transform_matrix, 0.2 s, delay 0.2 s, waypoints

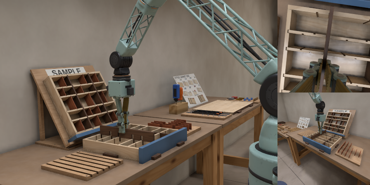R 815 -145 106, 0 0 -100, 2 -100 0, 8. Camera -177 1108 477, 58 -81 -12, -82 -58 -2
matrix: 1.000 0.024 -0.002 0.815 0.024 -1.000 -0.001 -0.145 -0.002 0.000 -1.000 0.106; gripper: 0.008

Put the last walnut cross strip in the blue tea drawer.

matrix: 1.000 0.020 0.002 0.815 0.020 -1.000 -0.001 -0.145 0.002 0.001 -1.000 0.102; gripper: 0.000
